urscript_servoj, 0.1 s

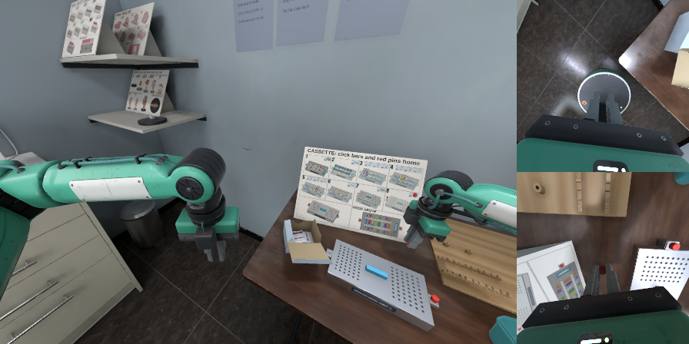R joints 114 82 -115 111 -88 88 -42, 479 -492 847, 0 0 -100, -94 35 -1, 12. L joints 100 32 -80 128 106 -96 -84, 388 79 952, 0 -1 -100, -3 -100 1, 13. Torso joints 489. Base. Camera 144 -5 1304, 86 -3 -50, -4 -100 0
servoj([1.9900, 1.4377, -2.0041, 1.9332, -1.5347, 1.5320, -0.7306]) # right
rq_move(226) # right
servoj([1.7469, 0.5663, -1.3992, 2.2338, 1.8515, -1.6787, -1.4714]) # left
rq_move(224) # left
set_torso([0.489])
set_base([0.000, 0.000, 0.0000])

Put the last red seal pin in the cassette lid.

servoj([2.0284, 1.3292, -2.0596, 2.0178, -1.4969, 1.4832, -0.4938]) # right
rq_move(255) # right
servoj([1.7514, 0.5658, -1.3951, 2.2319, 1.8578, -1.6815, -1.4715]) # left
set_torso([0.485])
set_base([0.000, 0.000, -0.0001])
